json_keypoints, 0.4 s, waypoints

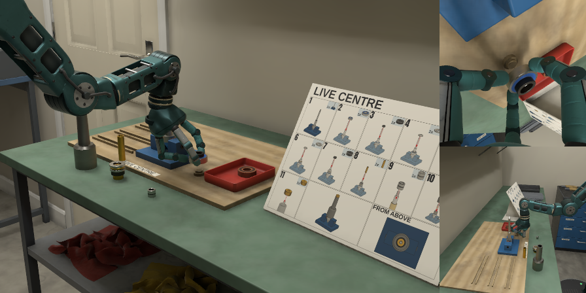R 572 -95 53, 25 -47 -85, 40 -75 53, 37, tips 0 -14 136, 29 17 153, -29 17 153. Camera -484 -966 552, 76 56 -32, 59 -80 -1
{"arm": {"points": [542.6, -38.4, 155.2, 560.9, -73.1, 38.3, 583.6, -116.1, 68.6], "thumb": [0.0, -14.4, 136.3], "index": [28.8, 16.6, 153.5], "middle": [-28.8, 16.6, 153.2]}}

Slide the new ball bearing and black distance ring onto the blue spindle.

{"arm": {"points": [541.5, -43.0, 212.8, 566.8, -80.6, 99.7, 587.0, -110.8, 122.3], "index": [19.1, 10.8, 150.4], "middle": [-19.5, 11.0, 150.2]}}
